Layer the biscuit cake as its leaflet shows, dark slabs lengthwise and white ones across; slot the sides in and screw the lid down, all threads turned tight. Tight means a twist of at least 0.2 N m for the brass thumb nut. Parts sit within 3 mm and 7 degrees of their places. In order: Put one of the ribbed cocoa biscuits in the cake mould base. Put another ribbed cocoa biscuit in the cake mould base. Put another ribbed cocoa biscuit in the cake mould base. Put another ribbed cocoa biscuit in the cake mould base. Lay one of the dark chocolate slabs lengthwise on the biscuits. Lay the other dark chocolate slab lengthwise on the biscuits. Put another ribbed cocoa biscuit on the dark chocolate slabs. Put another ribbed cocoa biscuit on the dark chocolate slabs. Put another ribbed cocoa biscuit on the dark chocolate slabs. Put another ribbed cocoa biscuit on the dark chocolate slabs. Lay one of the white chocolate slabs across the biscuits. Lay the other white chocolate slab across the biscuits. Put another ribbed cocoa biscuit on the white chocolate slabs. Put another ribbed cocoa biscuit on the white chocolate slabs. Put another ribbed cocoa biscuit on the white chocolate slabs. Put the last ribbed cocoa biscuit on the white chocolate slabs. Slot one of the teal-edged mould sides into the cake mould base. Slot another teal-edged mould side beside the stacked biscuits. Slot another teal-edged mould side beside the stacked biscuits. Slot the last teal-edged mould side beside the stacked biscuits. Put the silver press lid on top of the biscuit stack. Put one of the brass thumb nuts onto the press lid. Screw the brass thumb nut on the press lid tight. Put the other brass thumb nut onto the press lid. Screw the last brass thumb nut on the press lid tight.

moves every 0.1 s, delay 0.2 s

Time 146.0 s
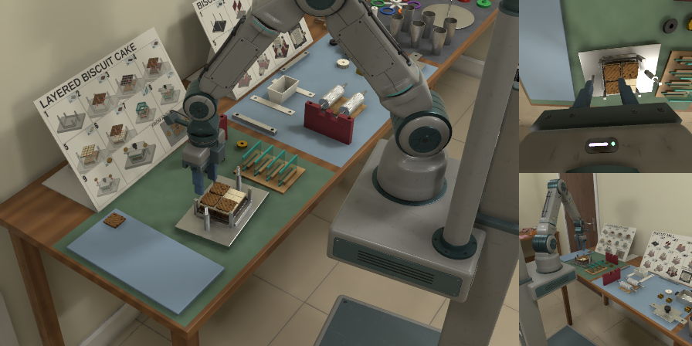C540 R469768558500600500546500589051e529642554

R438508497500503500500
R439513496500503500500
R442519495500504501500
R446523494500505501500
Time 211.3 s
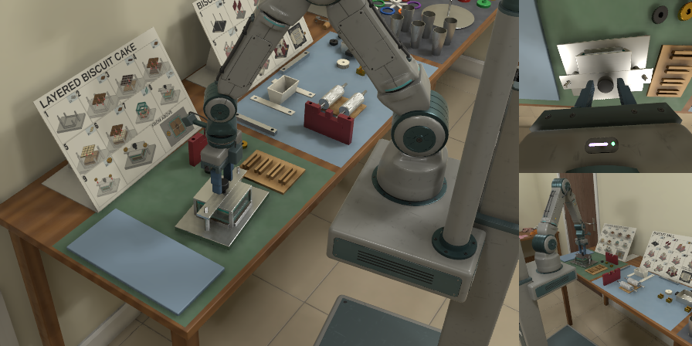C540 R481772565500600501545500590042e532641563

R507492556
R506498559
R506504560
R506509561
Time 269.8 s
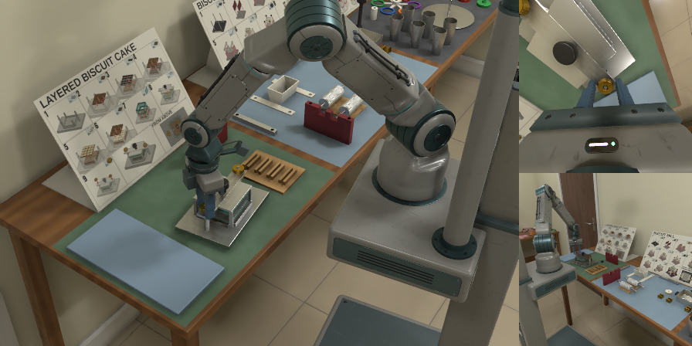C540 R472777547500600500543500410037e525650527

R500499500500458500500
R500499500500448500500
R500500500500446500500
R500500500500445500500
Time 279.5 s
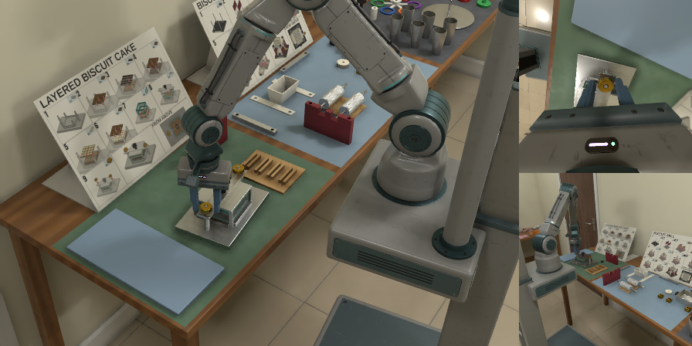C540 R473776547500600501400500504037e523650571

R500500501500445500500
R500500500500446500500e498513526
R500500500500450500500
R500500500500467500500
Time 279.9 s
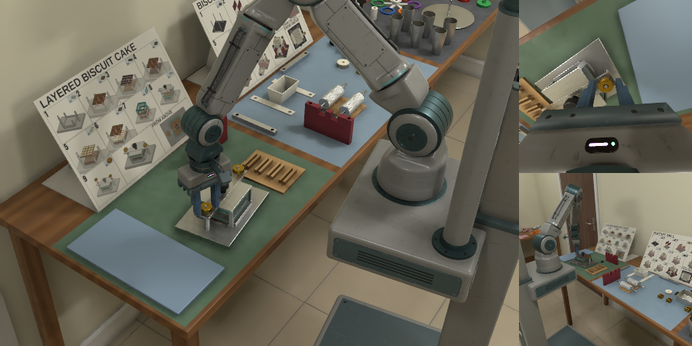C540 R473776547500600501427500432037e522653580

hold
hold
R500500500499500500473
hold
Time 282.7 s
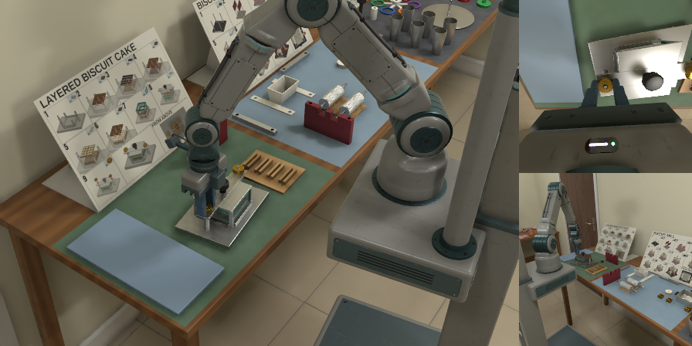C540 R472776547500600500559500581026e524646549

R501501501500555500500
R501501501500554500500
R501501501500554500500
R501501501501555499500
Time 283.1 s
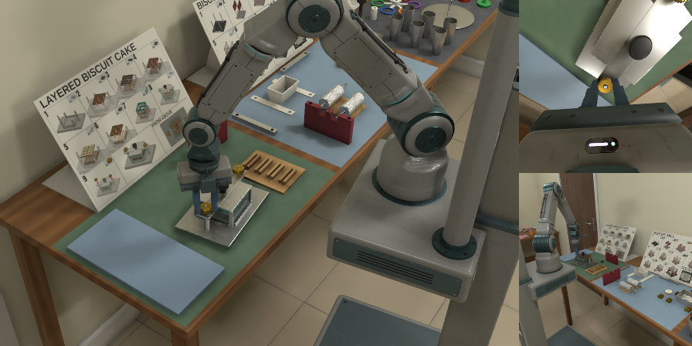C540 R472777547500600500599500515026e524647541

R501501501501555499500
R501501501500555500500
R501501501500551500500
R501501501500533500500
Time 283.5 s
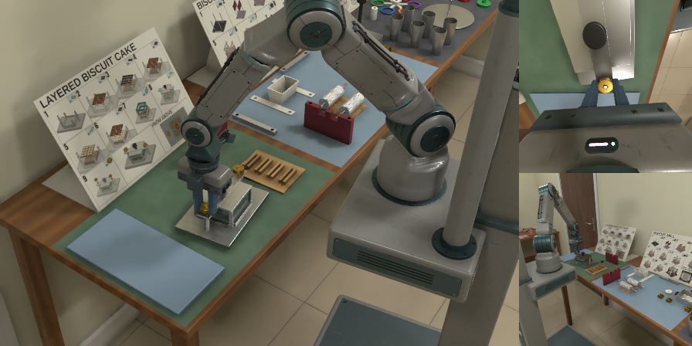C540 R472777547500600500581500441026e525648532

hold
hold
hold
R501501501501500499511
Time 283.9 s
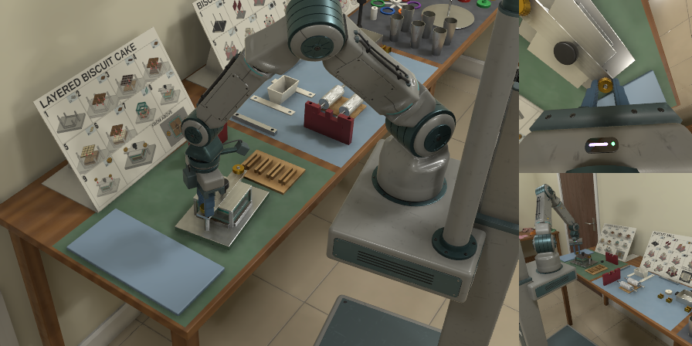C540 R472777547499600500543500410026e525650527

hold
R501501501500499500500
R500500500
R500500500500488500500
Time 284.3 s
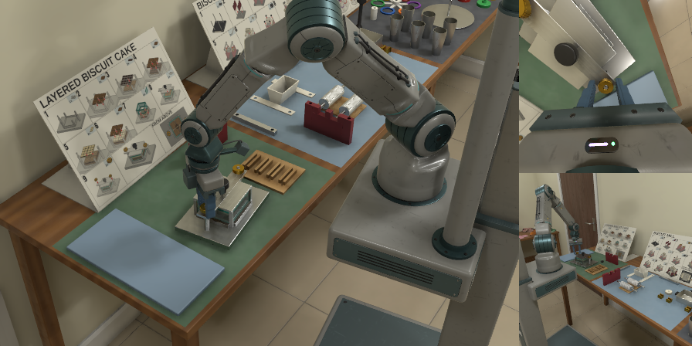C540 R473777547500600500542500409037e525650527

R500500499500467500500
R500500500500451500500
R500499501500446500500
R500499500500445500500
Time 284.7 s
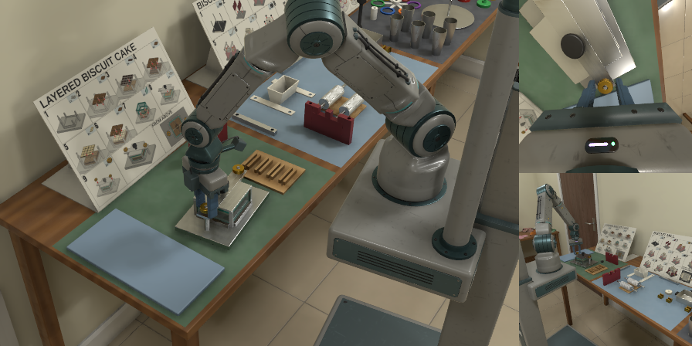C540 R473777547500600500568500426037e525649529

R500500499500445500500
R500500500500445500500
R500500500500446500500
R500499500500446500500
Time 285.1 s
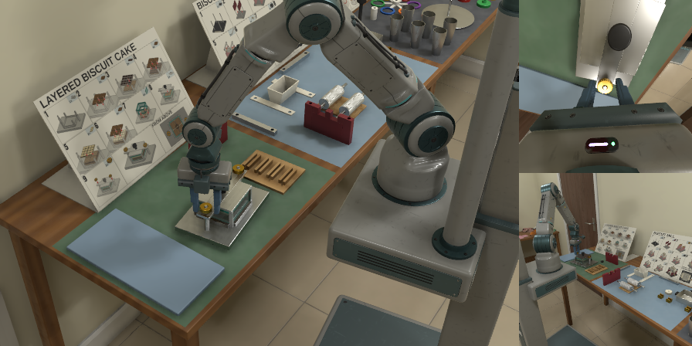C540 R473777547500600500599500486037e525647537

R500500500500446500500
R500500501500445500500
R500500501500445500500
R500500500500446500500
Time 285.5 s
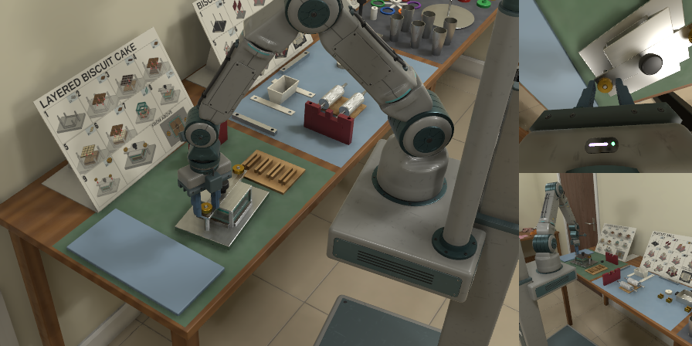C540 R473777547500600500574500568037e524646545

R500500500500446500500
R500500500500446500500
R500500500500445500500
R501500500500445499500
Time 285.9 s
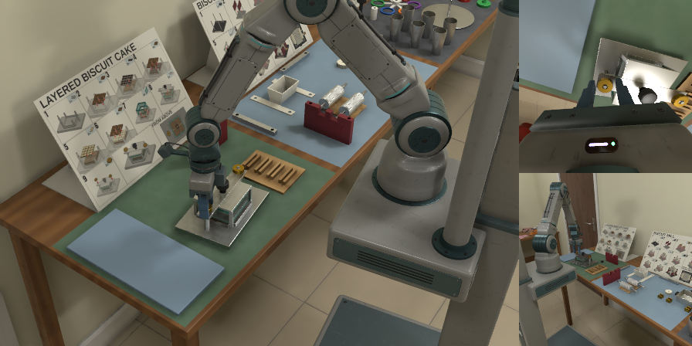C540 R473777547500600500504500600037e524646553

R500500500500446499500
R500500500500446500500
R500500500500446501500
R501500500500445500500
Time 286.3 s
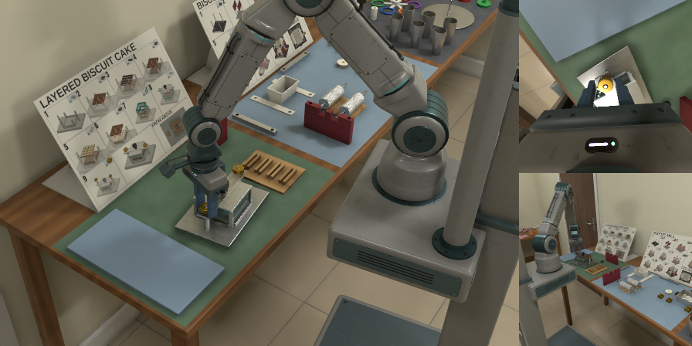C540 R472777547500600500432500574037e523648562

R500500501500445500500
R500500501500446500500
R500500500500446500500
R500500500500446500500
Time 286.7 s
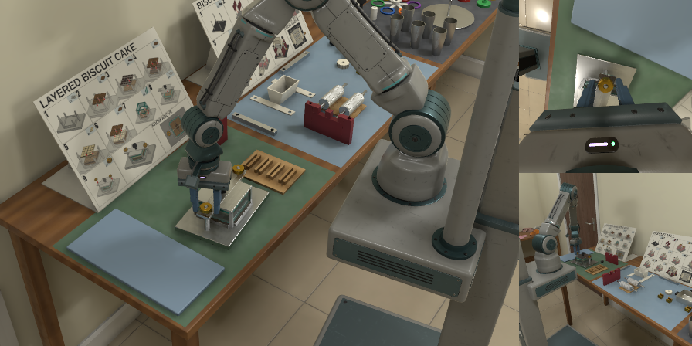C540 R473777547500600500401500513037e523650570

R500500500500445500500
R501500500500445500500e498511525
R500500500500446500500
R500500501500458500500
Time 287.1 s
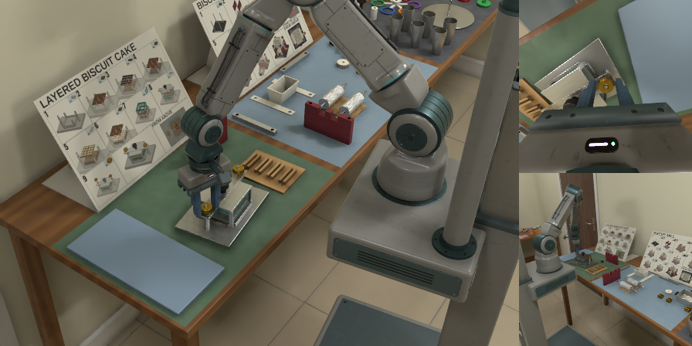C540 R473777547500600500427500432037e522653579

R500500500500478500500
hold
hold
R500500500500500500473
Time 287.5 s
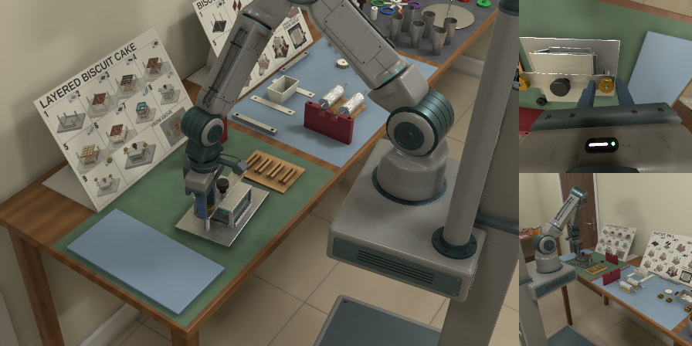C540 R473777547500600500467500406037e522657586

hold
hold
hold
R500500501500512500500
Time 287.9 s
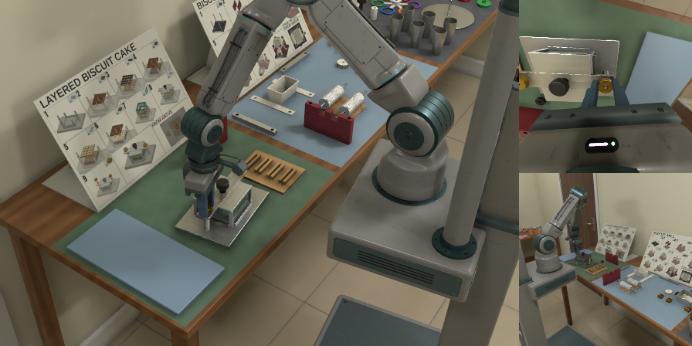C540 R473777547500600500467500405026e522657586

R500500501500533500500
R500500501500549500500
R500500501500555500500
R500500501500556500500
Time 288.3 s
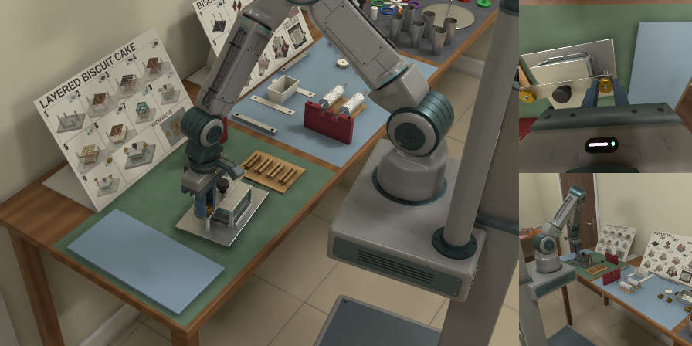C540 R473777547500600500441500419026e522655584

R500500501500556500500
R501500501500555500500
R501500501500555500500
R501500501501555500500
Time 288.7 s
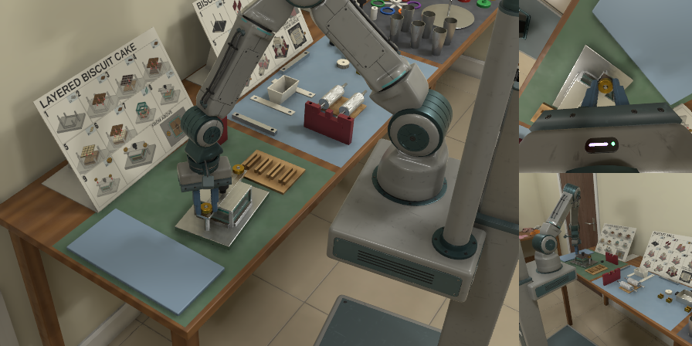C540 R472777547500600500401500485026e522651575

R501500502501555499500
R501500502500555499500
R501500501500555500500
R501500501500556500500
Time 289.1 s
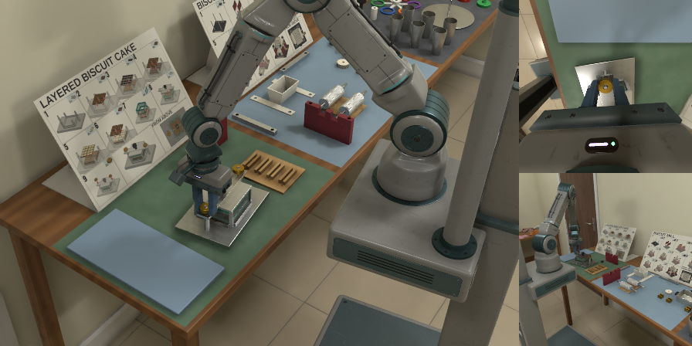C540 R472777547500600500419500559026e523648566

R501500501500556499500
R501500501500555499500
R501500501500555499500
R501500501500555500500
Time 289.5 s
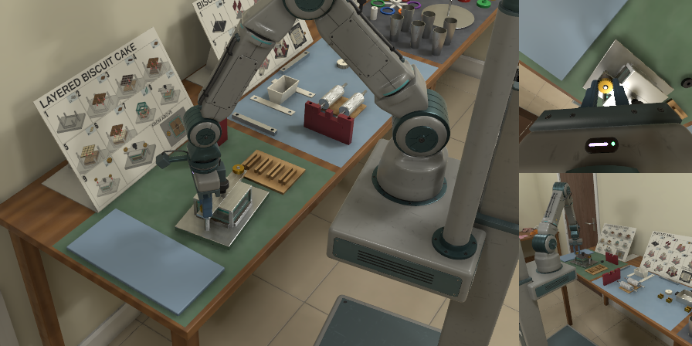C540 R472777547500600500485500599026e523647558

R501500501501555500500
R501500501500555500500
R501500501500555499500
R501500501500555499500
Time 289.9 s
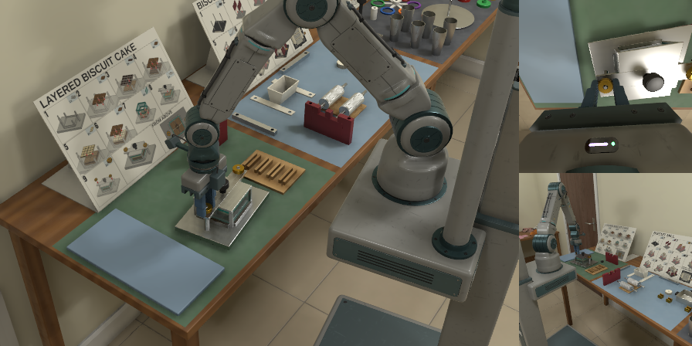C540 R472777547500600500559500581026e524646550

R501500501500555500500
R501500500501555500500
R501500500501554500500
R501501500500554500500
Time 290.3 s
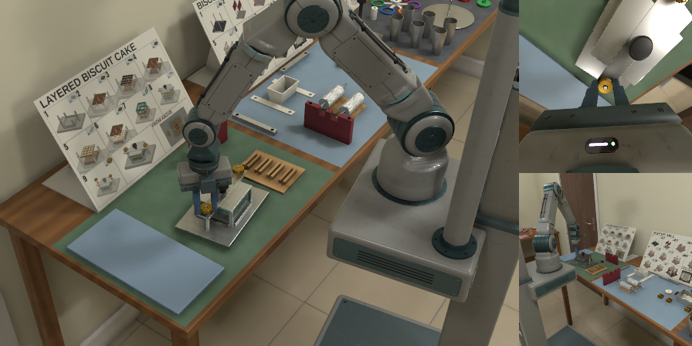C540 R472777547500600500599500515026e524647542

R501501500500554500500
R501501500500555500500
R501501501500555499500
R501501501500543499500
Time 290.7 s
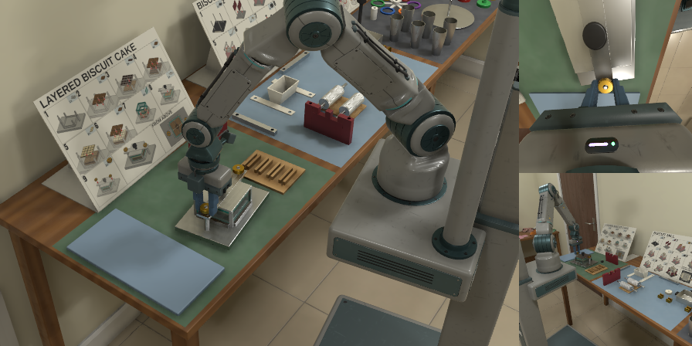C540 R472777547500600500581500441026e525648533

R500501501500522500500
hold
hold
R500500500501499500511
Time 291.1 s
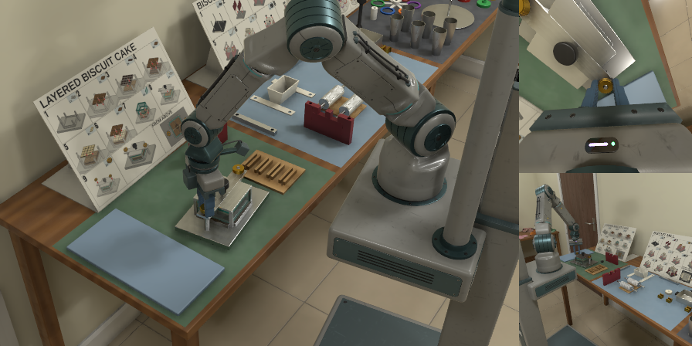C540 R473777547500600500543500410026e525650527

hold
hold
R500500501500500500500
R500500501500497500500
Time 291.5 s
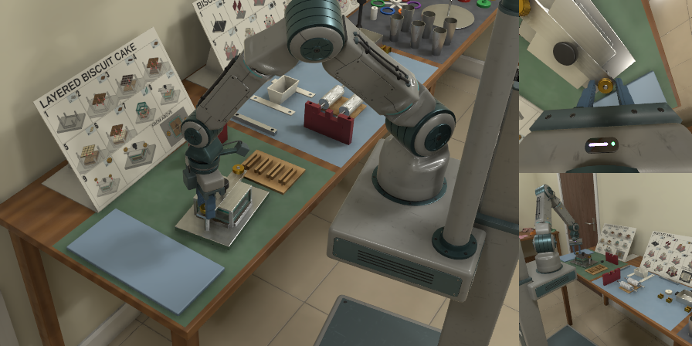C540 R473777547500600500543500410037e525650526

R500500500500478500500
R501500500500458500500
R501500500500447500500
R500500500500445500500
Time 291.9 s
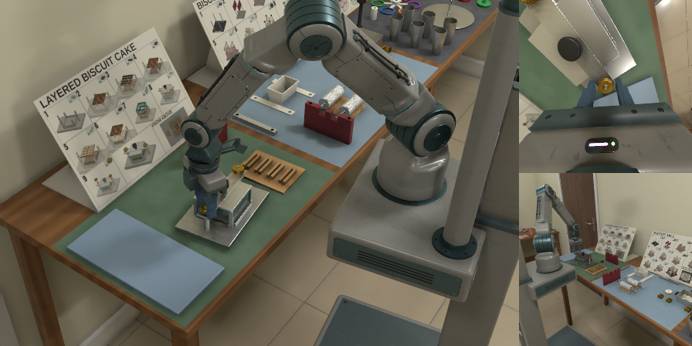C540 R473777547500600500561500420037e525650528

R499499500500445500500
R499500500500446500500
R500500500500446500500
R501500500500446500500
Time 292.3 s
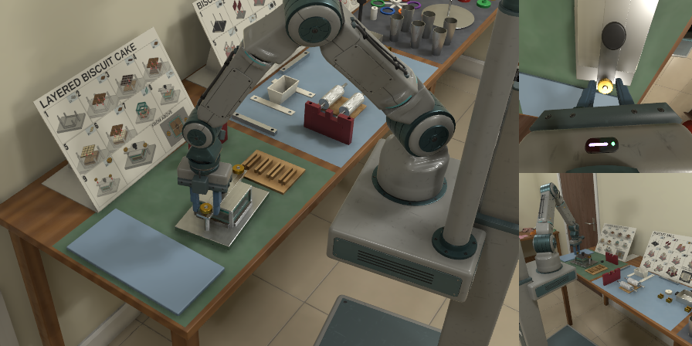C540 R472777547500600501599500486037e524648536

R500499500500445500500
R500499500500445499500
R500500500500446499500
R500500500500446500500
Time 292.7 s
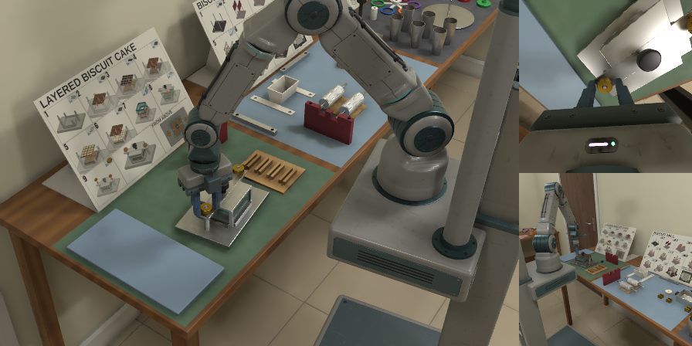C540 R473777547500600500580500560037e524647544

R500500501500446500500
R500500501500445500500
R500500500500445500500
R501500500500446500500
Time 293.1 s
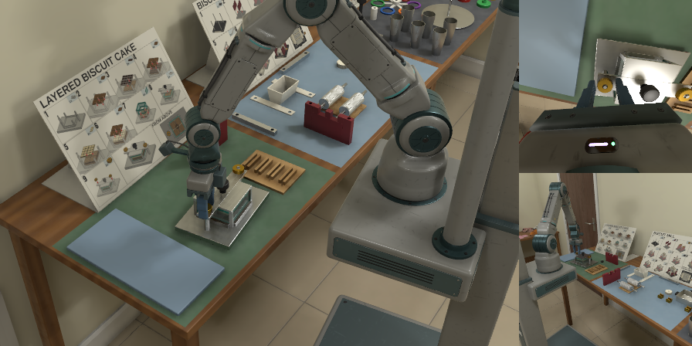C540 R473777547500600501514499599037e523646552

R501500500500446500500e499504524
R500500500500446500500
R500500501500446500500
R500500500500445500500
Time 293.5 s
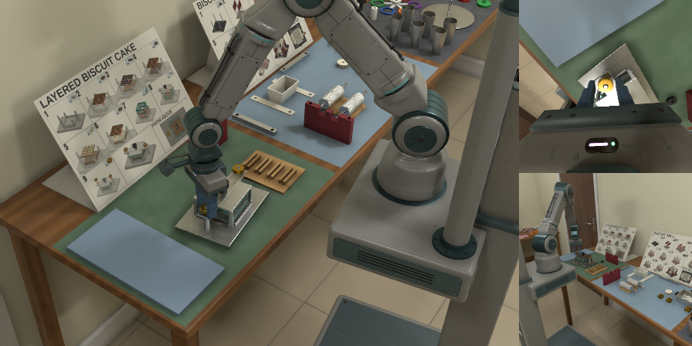C540 R473777547500600500440500580037e523647561

R500500500500445499500
R500500500500446500500
R500500500500446500500
R501500500500445500500
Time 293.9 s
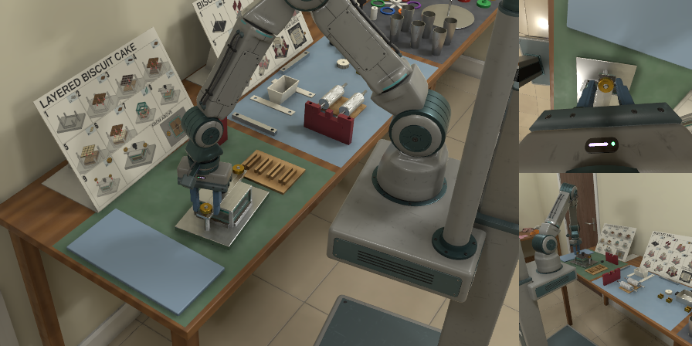C540 R472777547500600500401500514037e522650570

R499500500500445500500
R500500500500446500500
R500500500500446500500
R500500500500449500500
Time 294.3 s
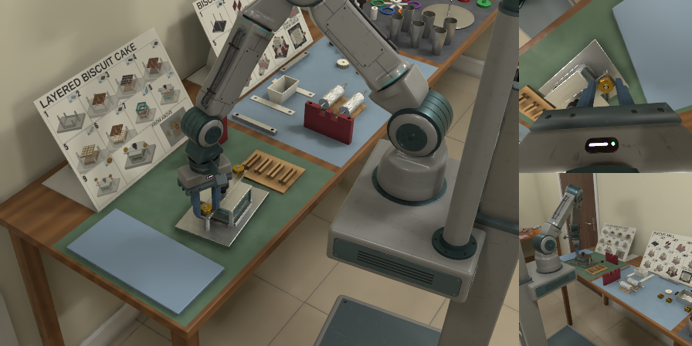C540 R473777547500600500420500440037e522653579

R500500501500467500500
hold
hold
R500500500500500500473
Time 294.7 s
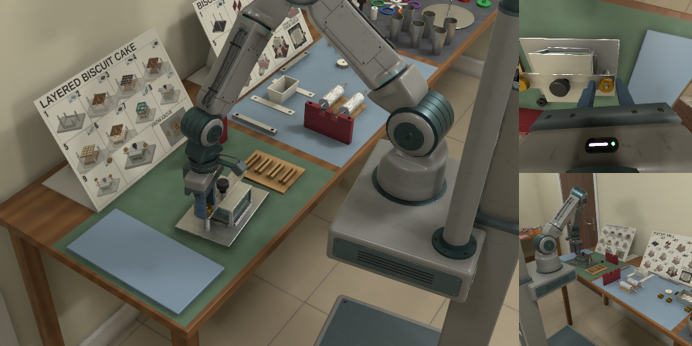C540 R473777547500600500467500406037e522657586

hold
hold
hold
R501500501500504500500
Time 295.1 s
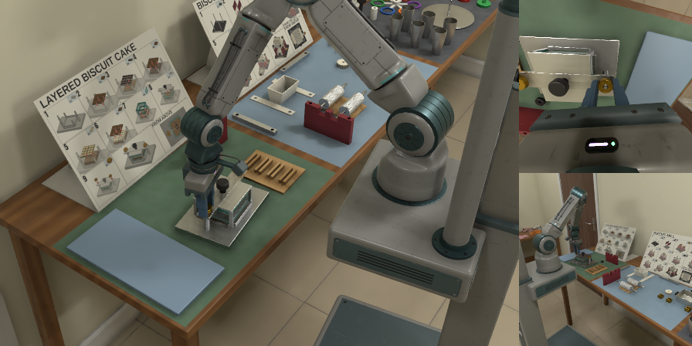C540 R472777547500600500467500405026e521657586

R501500501500522500500
R501500501500542500500
R501500501500553500500
R501500501500556500500
R501500501500556500500
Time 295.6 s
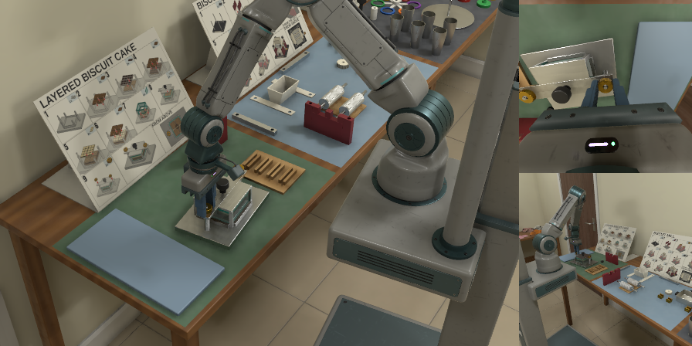C540 R472777547500600500442500419026e522655583

R501500501500556500500
R501500501500555499500
R501500501500555499500
R501500501500556500500
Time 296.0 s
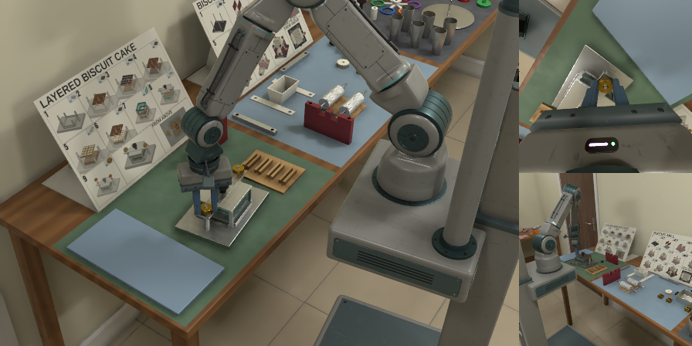C540 R472777547500600500401500484026e522651574

R501500501501556500500
R501500501501556499500
R501500501500555499500
R501500501500555500500
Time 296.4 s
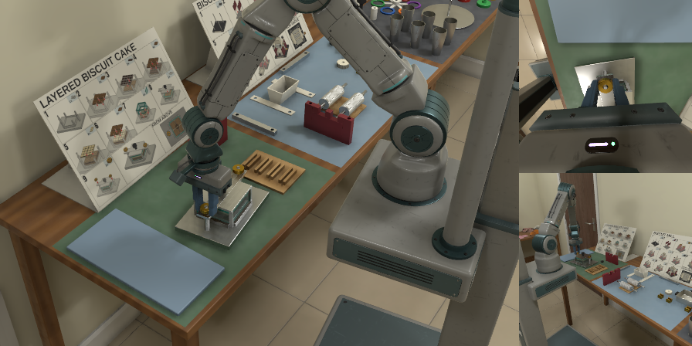C540 R472777547499600500419500559026e523648565

R501500501500555500500
R501500501500556500500
R501500501500555500500
R501500501500555499500
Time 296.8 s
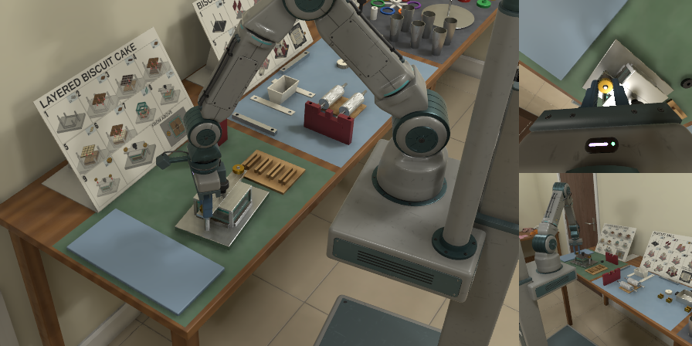C540 R472777547500600500484500599026e523647557

R501500501500555499500
R501500501500556500500
R500500501500555500500
R500500501500555500500
